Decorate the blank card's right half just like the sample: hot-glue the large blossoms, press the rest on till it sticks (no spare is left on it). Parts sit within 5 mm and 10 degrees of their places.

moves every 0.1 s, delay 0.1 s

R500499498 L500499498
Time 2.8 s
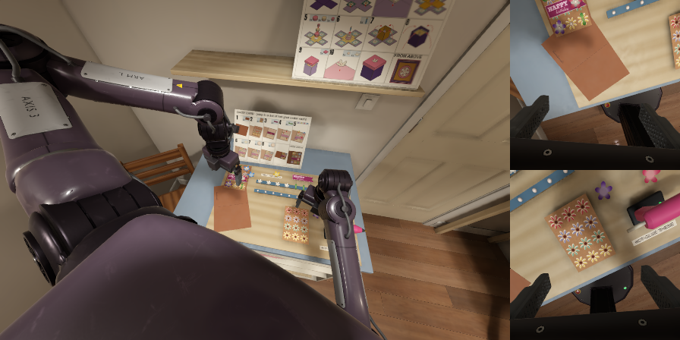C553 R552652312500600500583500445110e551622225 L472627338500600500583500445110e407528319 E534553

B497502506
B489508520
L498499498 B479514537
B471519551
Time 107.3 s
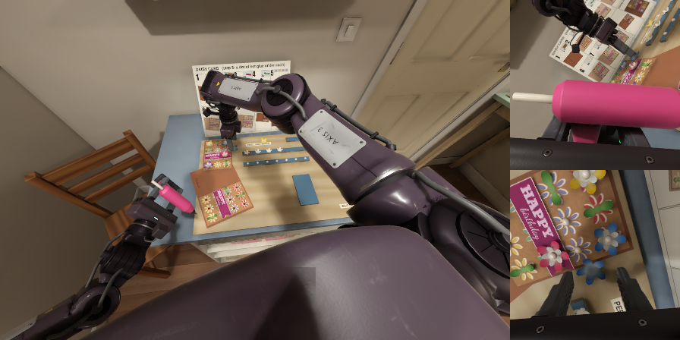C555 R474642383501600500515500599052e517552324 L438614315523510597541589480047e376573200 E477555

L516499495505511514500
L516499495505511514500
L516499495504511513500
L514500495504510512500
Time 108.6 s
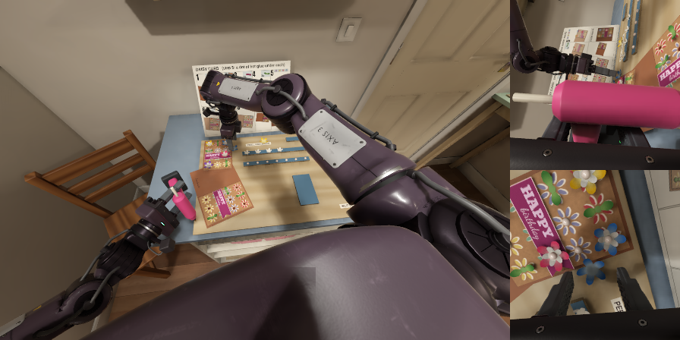C555 R474642383501600500515500599052e517552325 L446615313542511590511598483047e375570199 E477555

hold
hold
hold
R502500497500492501500
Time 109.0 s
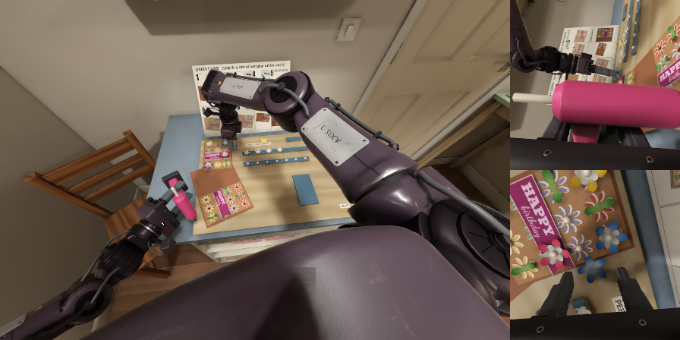C555 R474642383501600500515500599052e518551325 L447615313542511590511598483047e375570199 E477555

R502500497500485501497
R502500498500483500500
R501500498500482500500
R501499498501482501500
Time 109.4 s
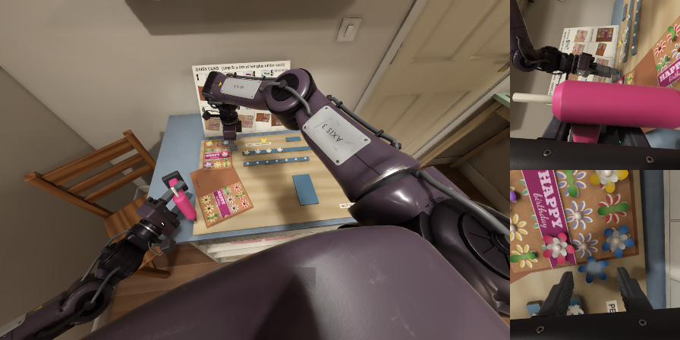C555 R474642382500600499490501600051e519550325 L447615313542511590511598483047e375570199 E477555

R502499498501482501494
R503500498500482500500
R502501498500483500500
R500500498500483500500e495504497
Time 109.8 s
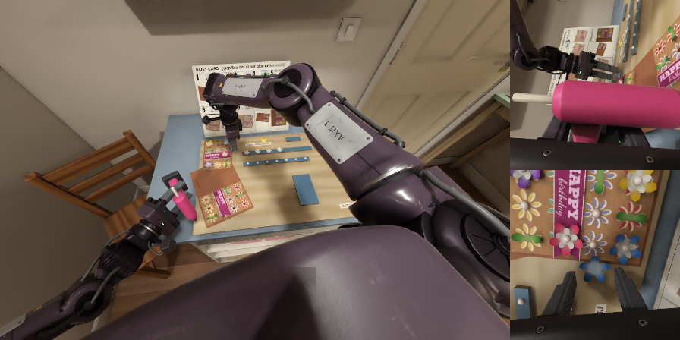C555 R474642382500600500463500593045e520548326 L447615313542511590511598483047e375570199 E477555

R501499498500484500500 Le500500504
R502499499500490501500e498504499
hold
hold
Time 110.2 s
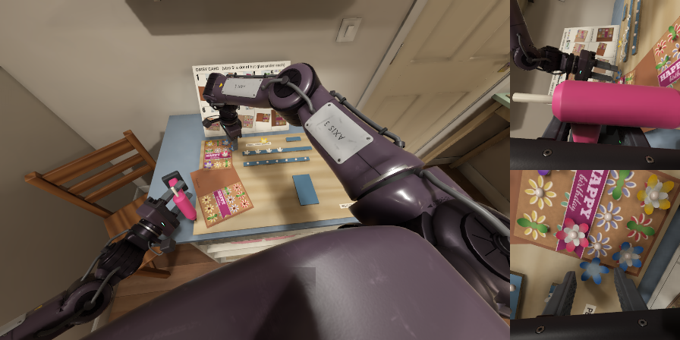C555 R474642382499600500449500586045e521548326 L447615313542511590511598483047e375570200 E477555

R501499498500500500500
hold
R502500498
R502503498
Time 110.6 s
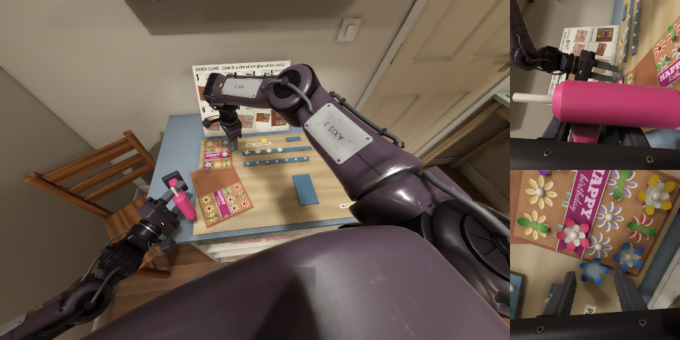C555 R474643382499600500449500586045e521548326 L447615313542511590511598483047e375570200 E477555

R501506498500500499500
R501507498
R501506498
R502505498
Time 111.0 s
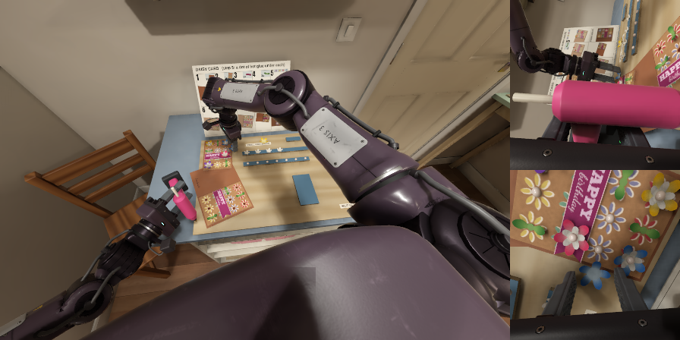C555 R474645382500600500449500586045e519550325 L447615313542511590511598483047e375570200 E477555

R502504498
hold
hold
R502504498500500500490
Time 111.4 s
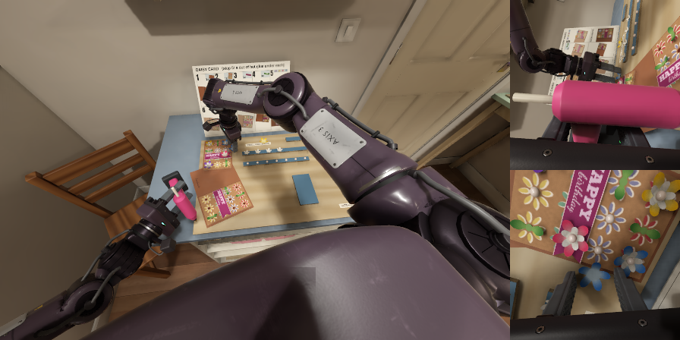C555 R473646383500600501449500586045e518551326 L447615313542511590511598483047e375570200 E477555

hold
R503504498
hold
hold
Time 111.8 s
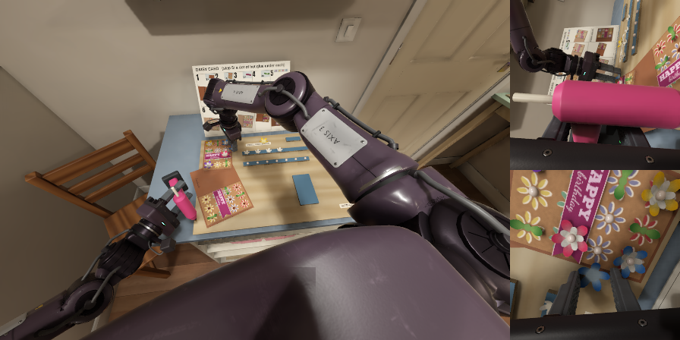C555 R473646383500600501449499586036e519551326 L447615313542511590511598483047e375570200 E477555

hold
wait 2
R502500497
R502496497499500500511
R502494498
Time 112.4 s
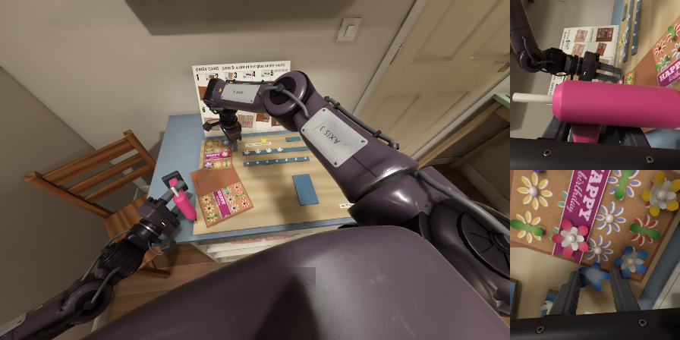C555 R474646382500600500449500586035e519551325 L447615313542511590511598483047e375570200 E477555

R502494498500501500500
R503496497500506500500
R503498498500513500500
R503499499501516500500
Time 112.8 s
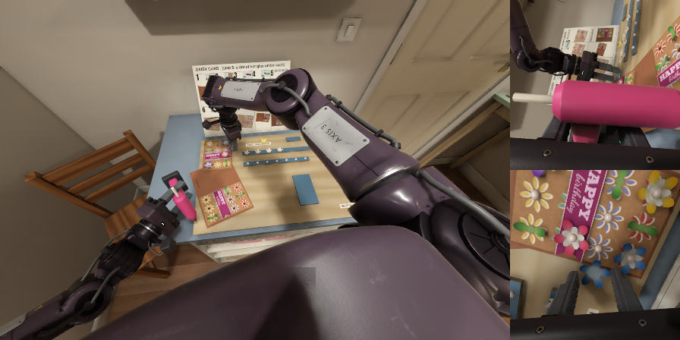C555 R474644382500600500458500591047e519550326 L447615313542511590511598483047e375570200 E477555

R503500498500516500500
R504499498500515500500
R503499498500514500500
R503500498500509500500
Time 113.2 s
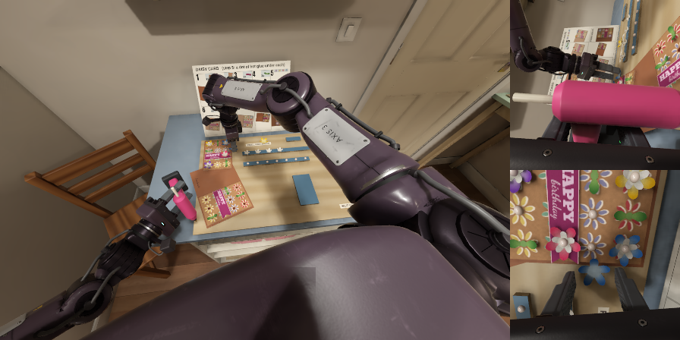C555 R474644382500600500480500598047e520552326 L447615313542511590511598483047e375570200 E477555

R502502498
R502503498
R502504498
R502504498
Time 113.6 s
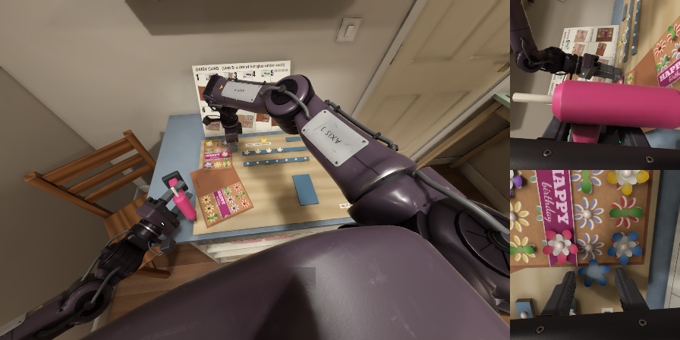C555 R474646382501600500483500599047e519553325 L447615313542511590511598483047e375570200 E477555

R502504498
hold
hold
R502499498500500500490
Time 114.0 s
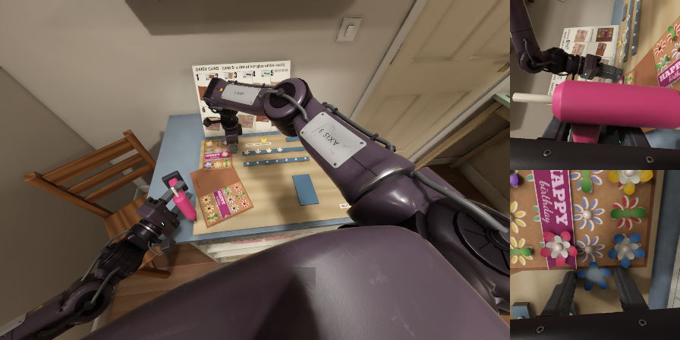C555 R474647382500600500483500598047e519554325 L447615313542511590511598483047e375570200 E477555

hold
hold
hold
hold
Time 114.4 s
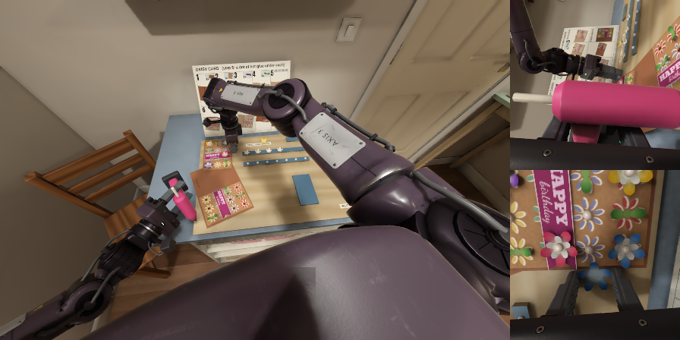C555 R474647382501600500483500598040e518554325 L447615313542511590511598483047e375570200 E477555

hold
R502499498500500501497
hold
hold
hold
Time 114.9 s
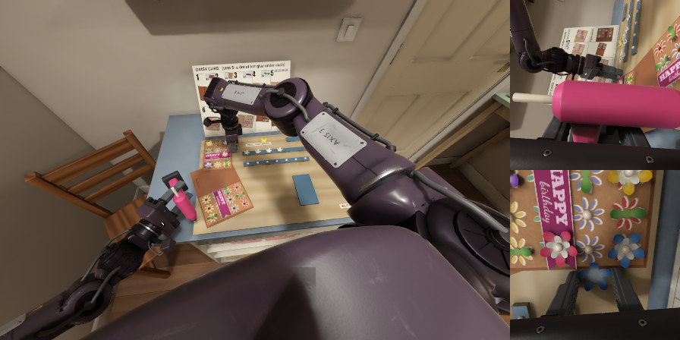C555 R474647382500600500483500598039e519554325 L447615313542511590511598483047e375570200 E477555

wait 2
R506498498
R509498499
R510499499
R510500498500500500511
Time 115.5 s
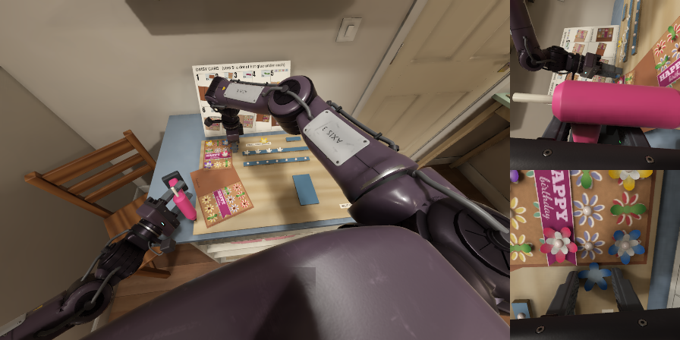C555 R476647382500600500483500598039e522553327 L447615313542511590511598483047e375570200 E477555

hold
hold
hold
hold
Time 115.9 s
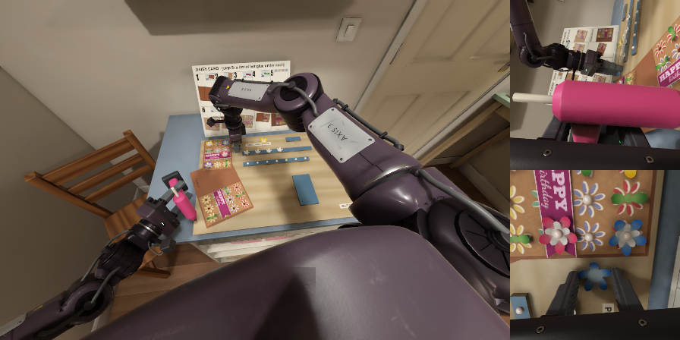C555 R478647382500600500483500598039e523553327 L447615313542511590511598483047e375570200 E477555

hold
hold
R502499499
R502499499501501500500
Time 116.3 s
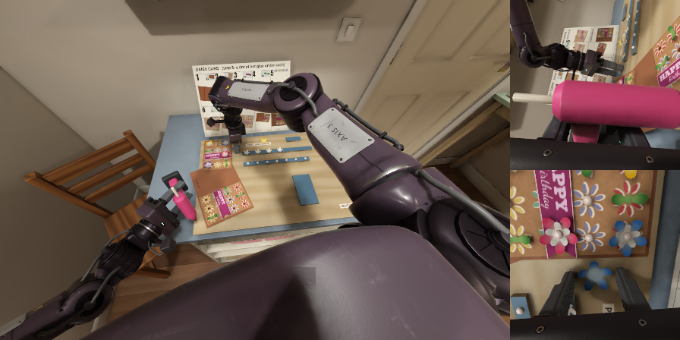C555 R478647382500600500483500598050e523553327 L447615313542511590511598483047e375570200 E477555

R502499498501506500500
R502499498500511500500
R502500498500514500500
R501499498500514500500
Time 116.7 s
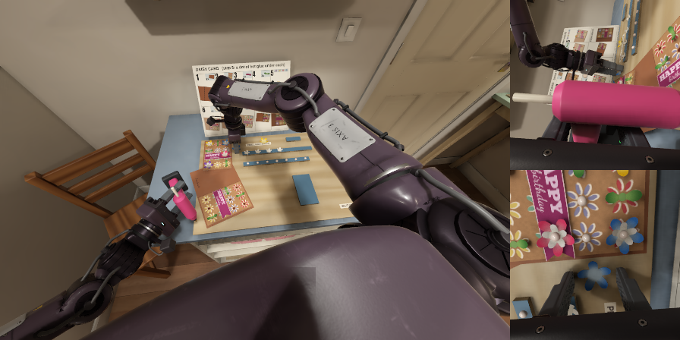C555 R478647382500600500494500600050e523553327 L447615313542511590511598483047e375570200 E477555

R502499497500513500500
R502499497500512500500
R502499498500508500500
hold
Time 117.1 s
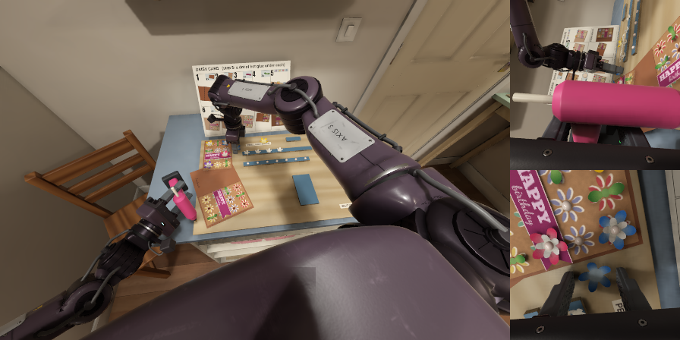C555 R478647382501600500513500599050e523554327 L447615313542511590511598483047e375570200 E477555

hold
R502499498500500500485
hold
hold
hold
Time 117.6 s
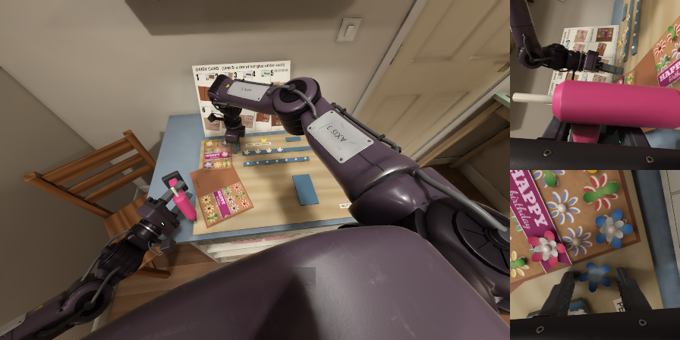C555 R478647382501600500514500599044e523554327 L447615313542511590511598483047e375570200 E477555

hold
hold
R502499498500500501496
hold
hold
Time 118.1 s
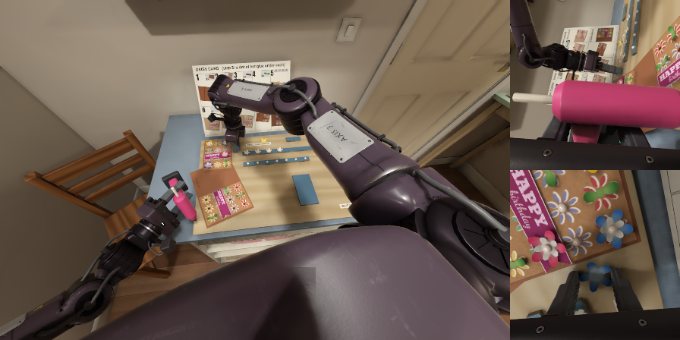C555 R478647382500600500514500599038e523554327 L447615313542511590511598483047e375570200 E477555

hold
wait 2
R501499498
hold
hold
